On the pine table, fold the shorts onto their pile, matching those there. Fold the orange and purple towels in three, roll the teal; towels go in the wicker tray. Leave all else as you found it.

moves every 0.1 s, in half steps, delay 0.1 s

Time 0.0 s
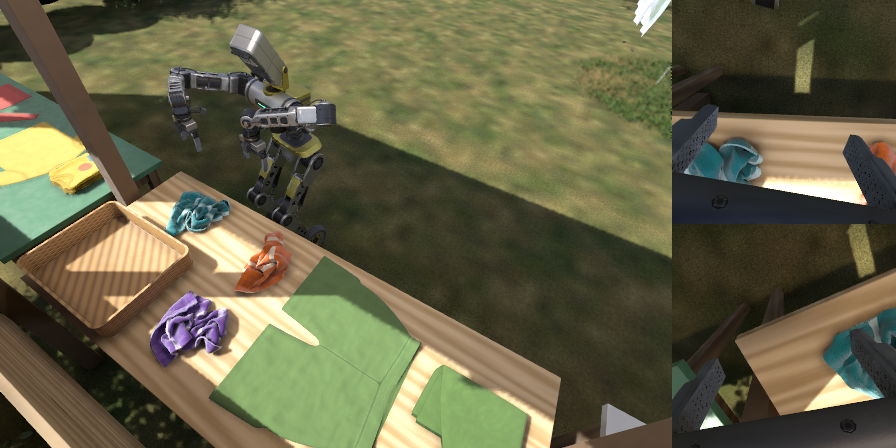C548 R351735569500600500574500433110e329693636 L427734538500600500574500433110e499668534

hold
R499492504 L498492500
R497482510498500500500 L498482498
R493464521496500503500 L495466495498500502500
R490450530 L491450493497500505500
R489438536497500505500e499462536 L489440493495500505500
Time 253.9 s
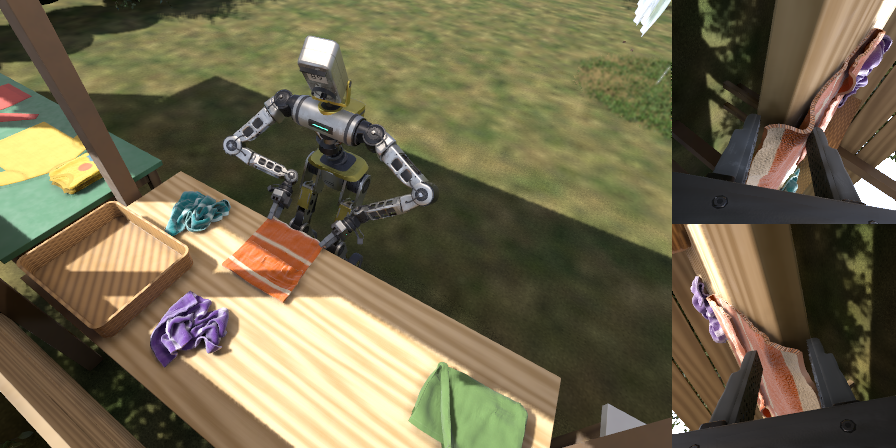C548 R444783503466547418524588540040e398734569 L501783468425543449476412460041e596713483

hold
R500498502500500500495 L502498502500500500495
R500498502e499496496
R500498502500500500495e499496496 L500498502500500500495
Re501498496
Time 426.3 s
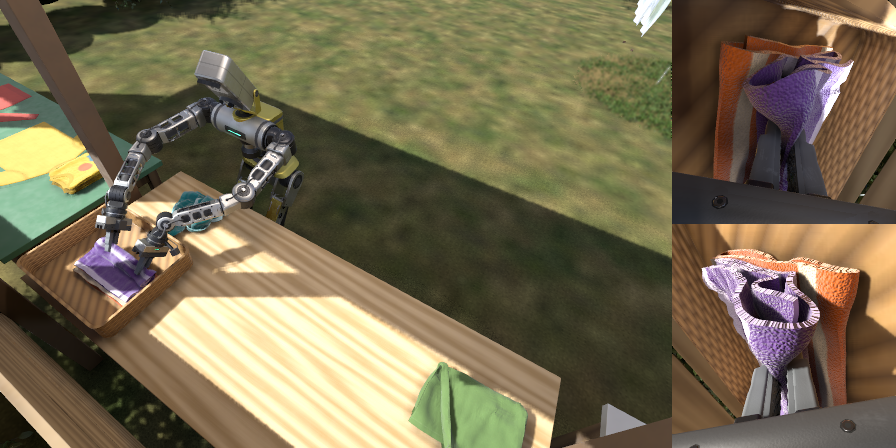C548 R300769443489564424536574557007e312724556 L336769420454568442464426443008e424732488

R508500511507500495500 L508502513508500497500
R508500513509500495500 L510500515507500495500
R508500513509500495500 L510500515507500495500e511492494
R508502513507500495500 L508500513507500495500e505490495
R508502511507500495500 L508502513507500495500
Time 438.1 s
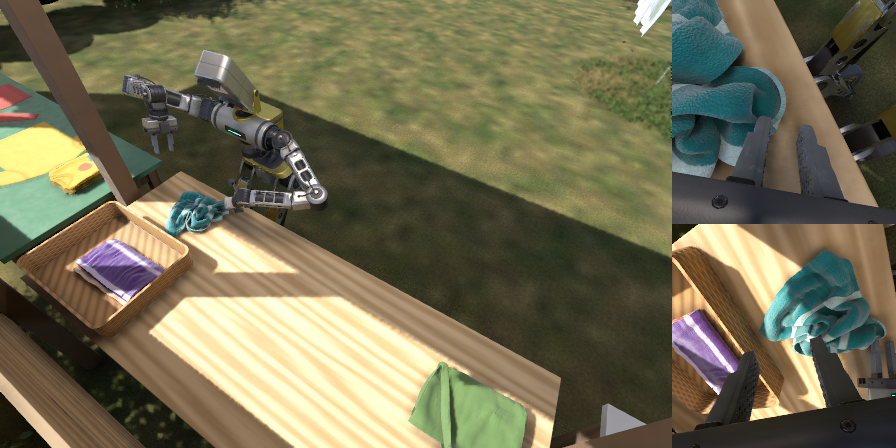C548 R340715527494595470568526568045e297684594 L398780518455576546587525543024e495733491

L500502500500500500497
hold
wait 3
L500498500
L502494498
L504486497
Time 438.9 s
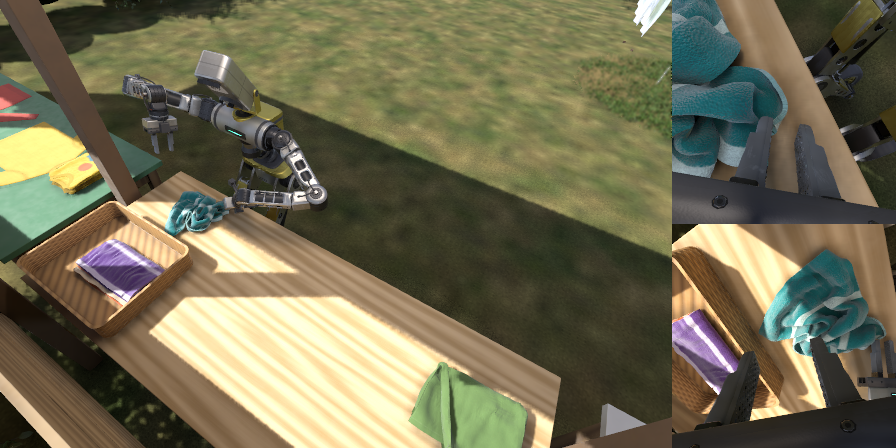C548 R340715527494595470568526568045e297684594 L398780518455576546587525543021e495733491

L506482497500500500503
L506480497
L504478497500500500504
L502478498
L502480500
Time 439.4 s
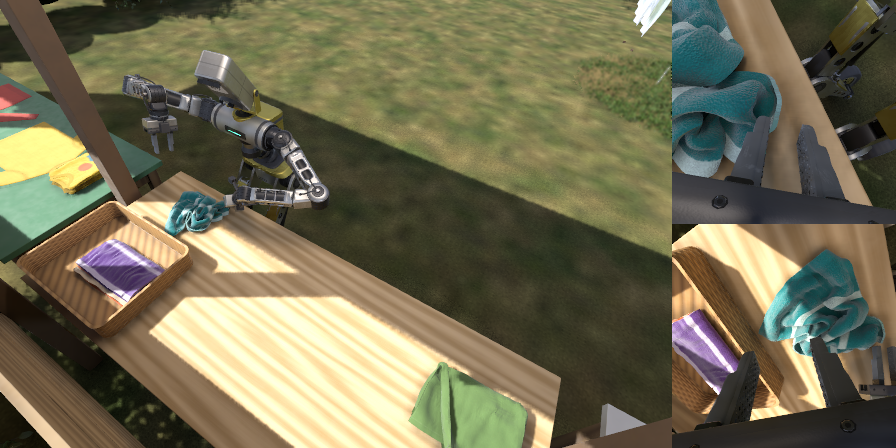C548 R340715527494595470568526568045e297684594 L399776517455577546587525543025e496731491

L502484500
L500490500
hold
L500498502
hold
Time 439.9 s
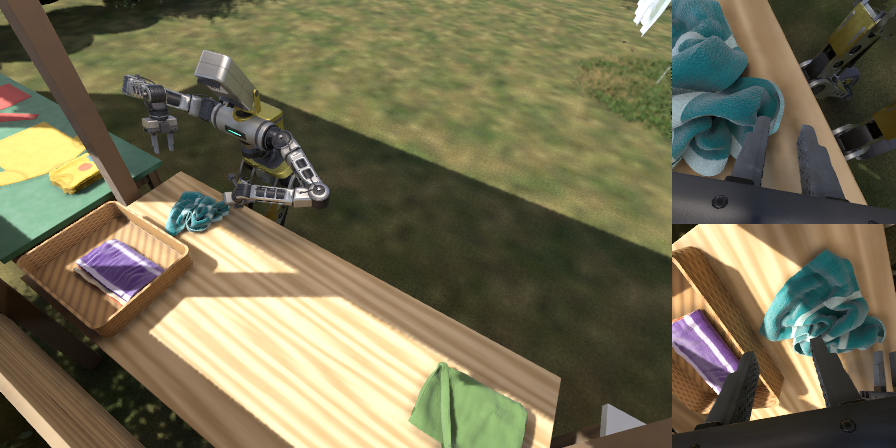C548 R340715527494595470568526568045e297684594 L399772517455577546587525543025e496730491

L500500500
hold
L496502503497500496500
L493502507495498493503
L489502510492496487500
L487502510490496483500
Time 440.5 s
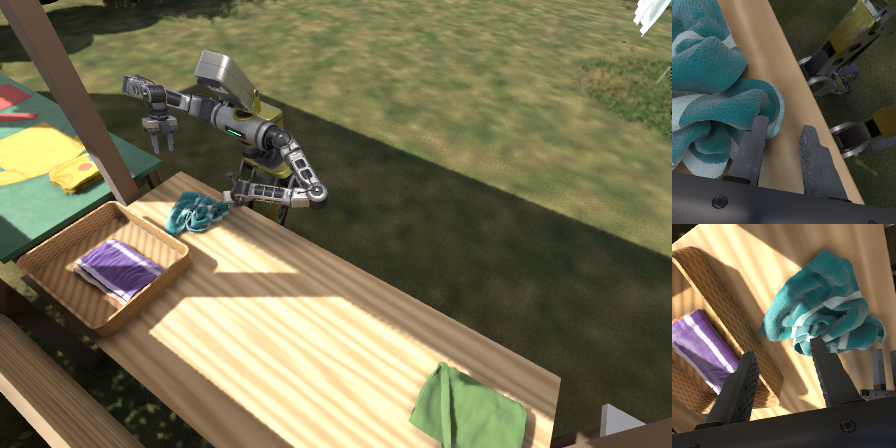C548 R340715527494595470568526568045e297684594 L399772518458579544587522543028e494730490

L489504510487496482500
L491506509487496480500
L495506507487496482500
L497506505490496483503
L498512502
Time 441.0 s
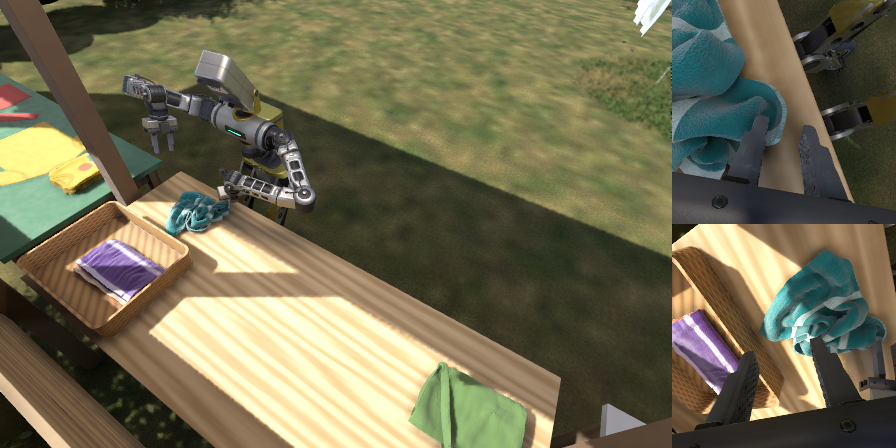C548 R340715527494595470568526568045e297684594 L396774521472590532589511545029e481730483

L500518502497500496500
L500522502
L500522502
L500520500
L502518500
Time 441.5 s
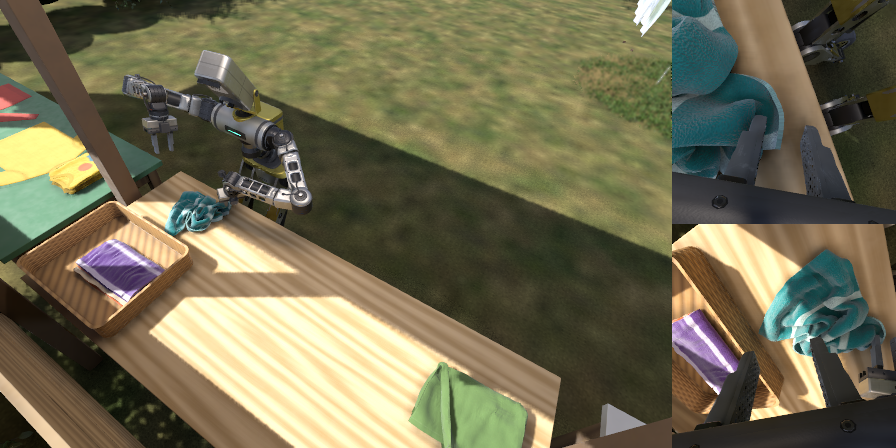C548 R340715527494595470568526568045e297684594 L396778521474591531589510545031e480732483

L502514500
L500508500
L500504500
hold
hold
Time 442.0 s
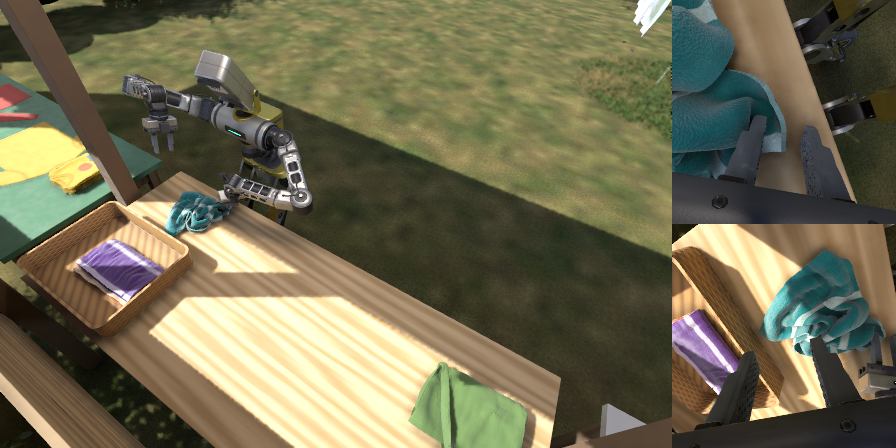C548 R340715528494595470568526568045e297684594 L396781521473591531589510545031e480733484

hold
L500500498500500500497
L498500498500500500495
L496502499
L494502497500500500495
L494502497
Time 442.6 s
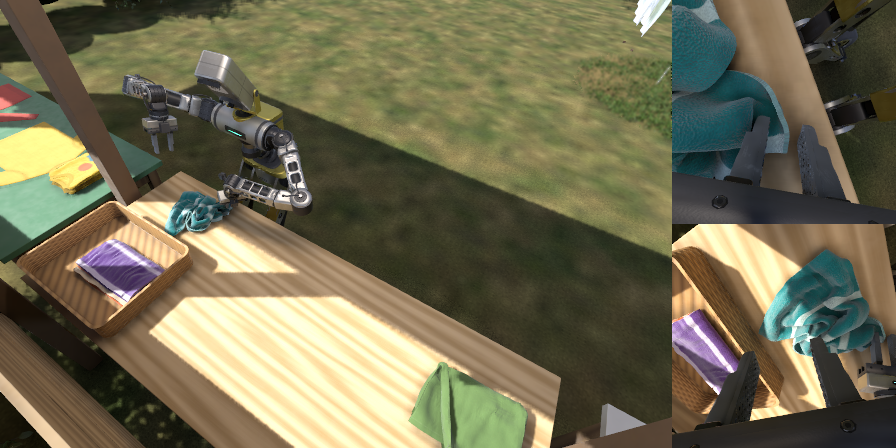C548 R340715528494595470568526568045e297684594 L395781520473591531589511545021e480733484

L494500497500500500495
L494500497
L494502497500500500495
L494502497
L494502497500500500497
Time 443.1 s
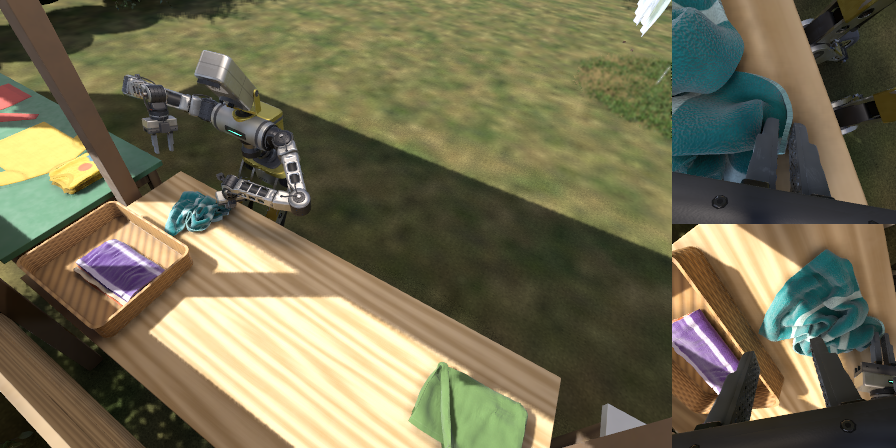C548 R340714528494595470568526568045e297684594 L394781520473591531589511545011e478733483

hold
L496502499500500500497
L498502498
hold
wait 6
L502494500
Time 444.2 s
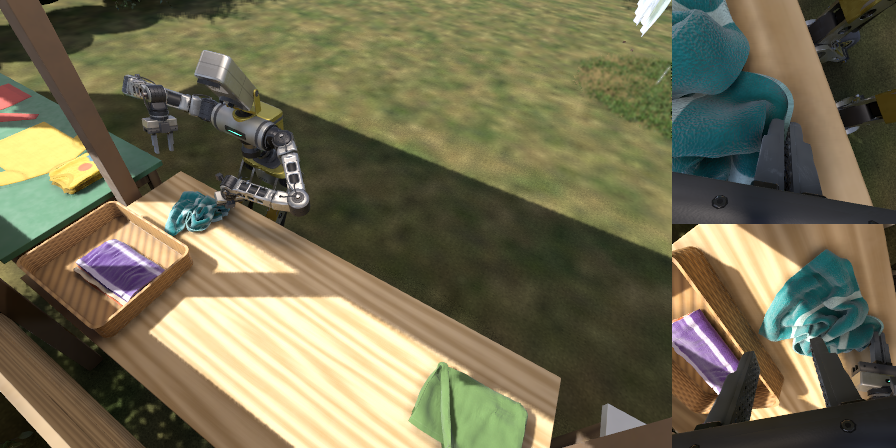C548 R340714528494595470568526568045e297684594 L393781519473591532589511545003e477734483

L504486499
L506474499
L506464499e505474495
L506460501e505474495
L506462501
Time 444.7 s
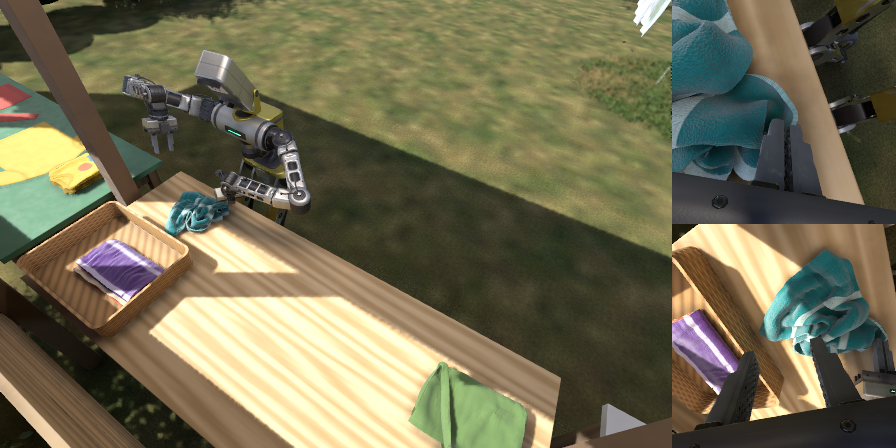C548 R340715528494595470568526568045e297684594 L394774519473591531589511545003e478729482

L506470501
L504480499
L502490500
hold
hold
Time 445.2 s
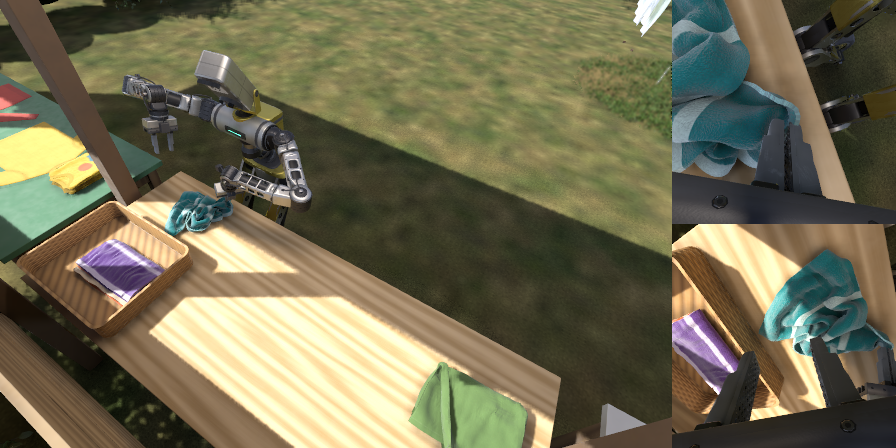C548 R340714527494595470568526568045e297684594 L395769519473591531589511545003e479727482

L500490498498504502500
L501476494497510505500
L503462490493518507500
L502452486491524507500
L502446484489528510500
L502442484489530512500
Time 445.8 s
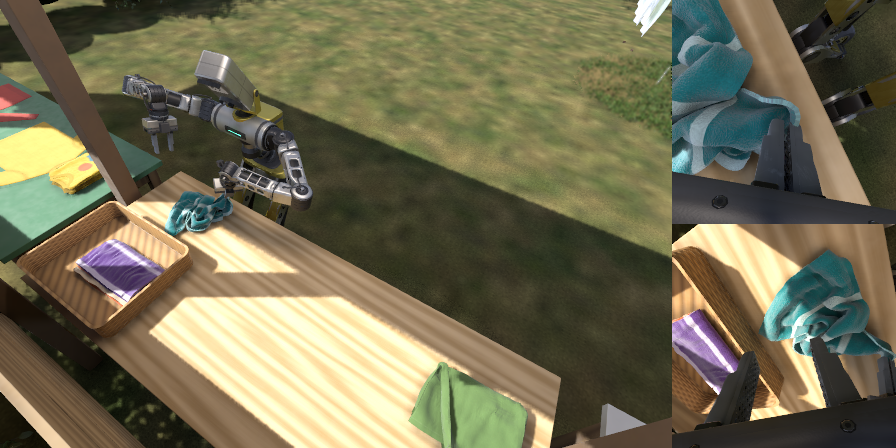C548 R340715527494595470568526568045e297684594 L396760517473591530594518531003e479723482

L504440483488530512500
L504442483488530512500
L504444483488530512500
L504446485489530512500
L504448485489530510500
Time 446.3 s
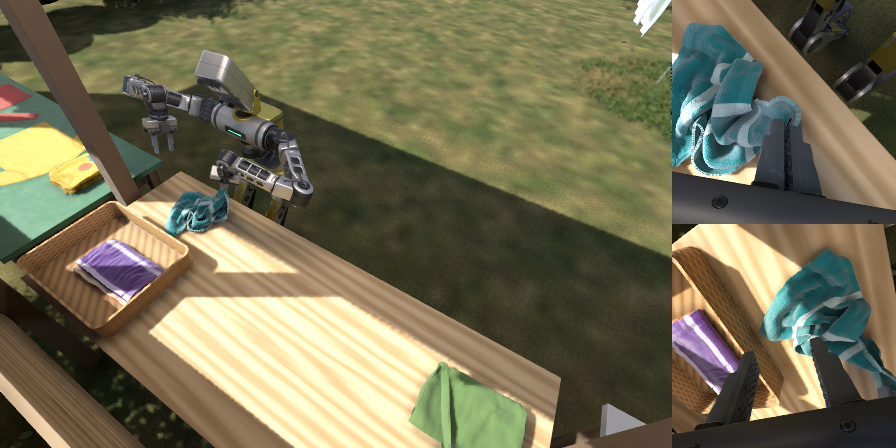C548 R340715527494595470568526568045e297684594 L397746513471591528596529504003e479718482

L506450485487530510500
L506452485486528512500
L506454487486528512500
L506456487485528510500
L506458485483528510500
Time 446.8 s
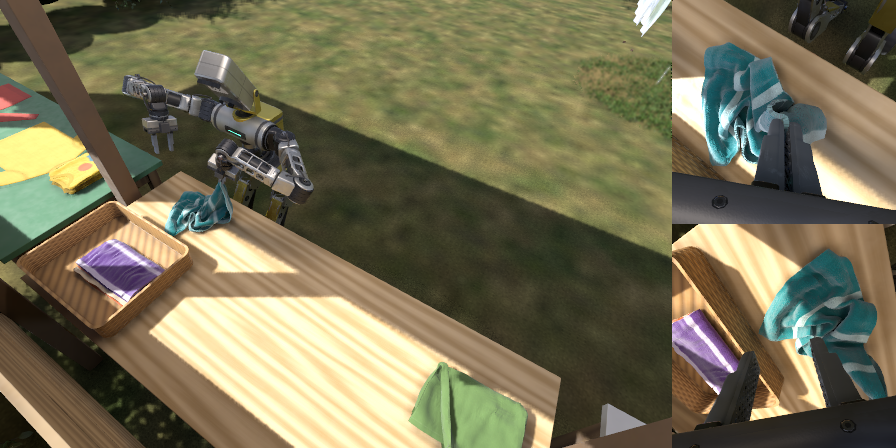C548 R340715527494595470568526568045e297684594 L398732508468592525588538472003e479713481

L506460485484528512500
L506460487484528512500e505480503
L506460487485528510500e502482502
L506460485485528510500
L506462485484528512500
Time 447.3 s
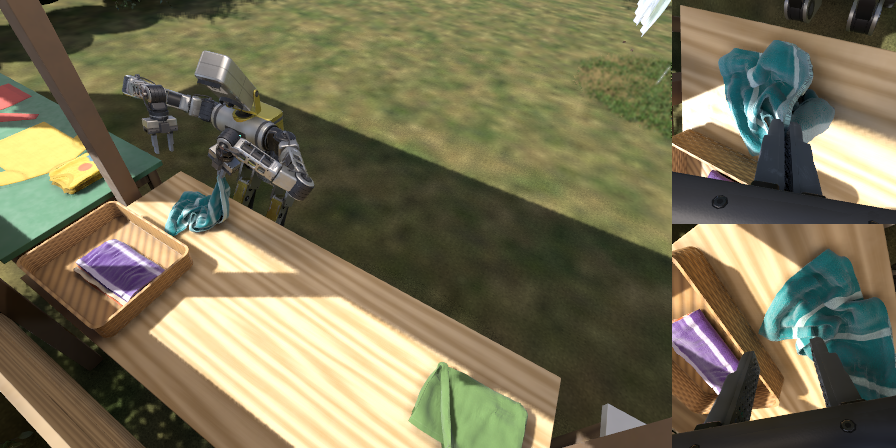C548 R340714528494595470568526568045e297684594 L400720505465591520573540445003e479709482

L506464487484528512500
L506462487483528510500
L506462487483528510500
L507464489486528512500
L509464489486528512500
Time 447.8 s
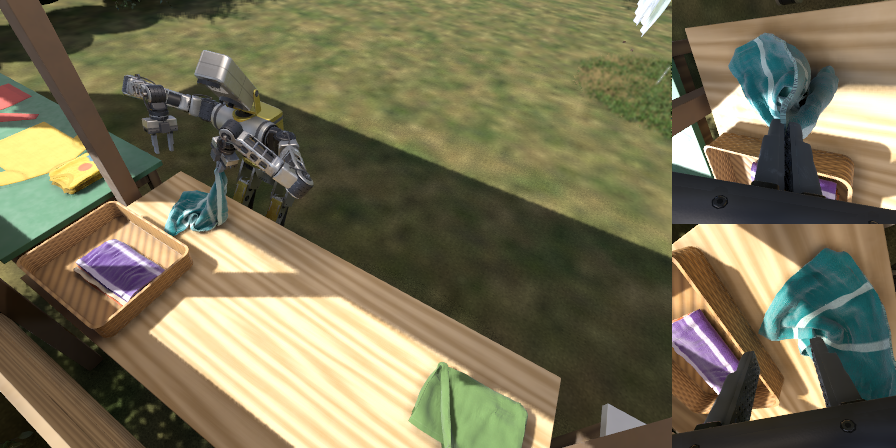C548 R340715527494595470568526568045e297684594 L402710501459590516552537423003e478707482

L507462489483528510500
L507462489483528510500e503482504
L505462489484528512500e513476508
L507462489484528512500e509478507
L507462491483528508500e503482504
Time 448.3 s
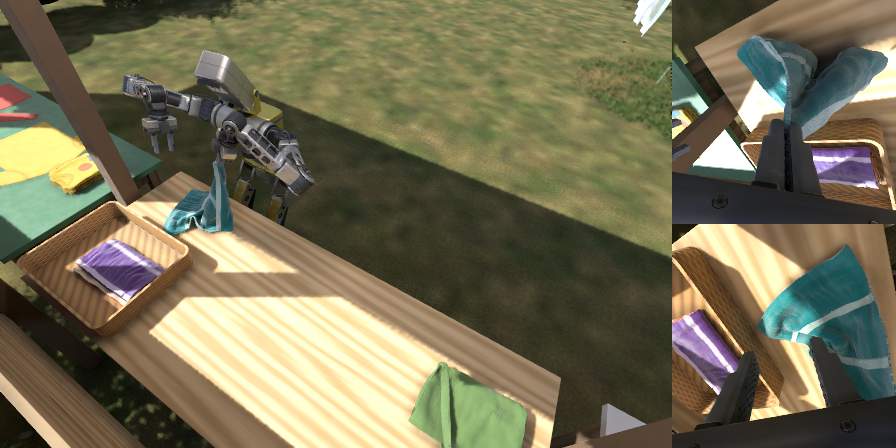C548 R340715527494595470568526568045e297684594 L403701498454588514529530409003e479704483

L507462491481528507500e501474506
R500500500 L507460491481526507500e499474506
L507460491481526507500e499474506
L507462491478526505500e499470508
L507462491478526505500e504466512
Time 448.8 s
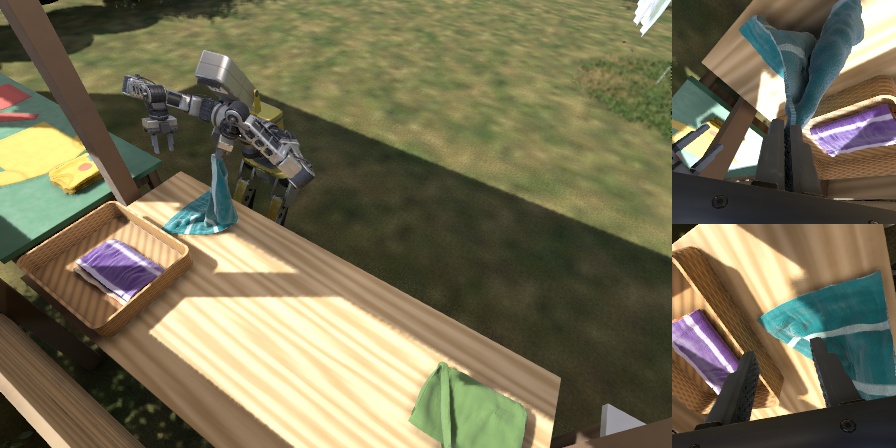C548 R340714527494595470568526568045e297684594 L405690496451587511500513401003e479696485

L507460491478528505500e504470512
L507460491478528505500e502470512
L507460491478526505500e504472512
L507460491481526507500e506472513
L507460491481526507500e504472514
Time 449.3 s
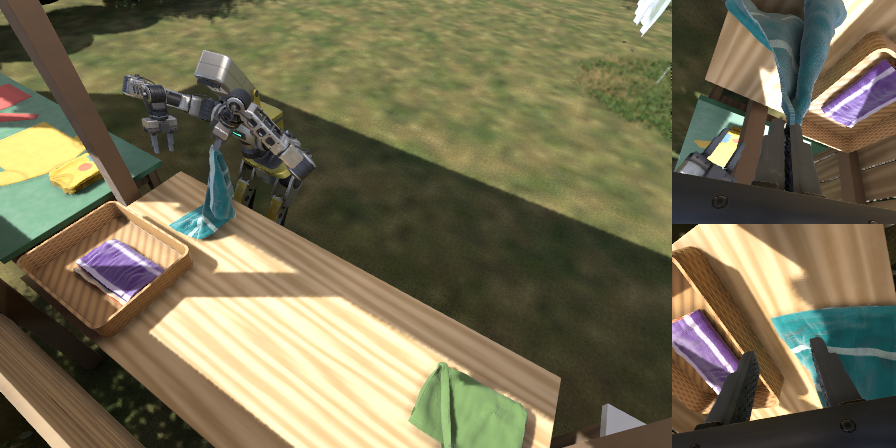C548 R340714527494595470568526568045e297684594 L407680493450586507478495403003e480689487

L505462491478526505500e502472514
L505460493478528505500e500472514
R500500500 L505460493478528505500e500472516
L505460491478526505500e500474516
L505460493478526505500e496476513
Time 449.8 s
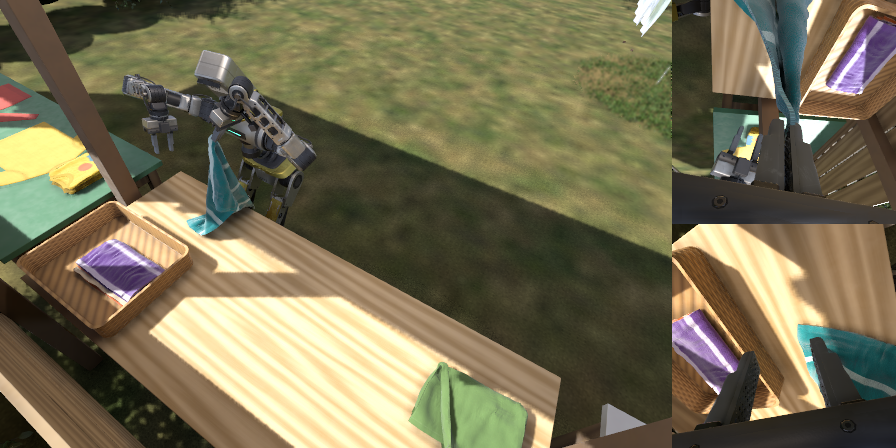C548 R340715527494595470568526568045e297684594 L409669491446584503453474416003e480680492

L505462493480524505500e495478511
L505468493482522504500e500480512
L503482495488514504500e501488510
L500492500
hold
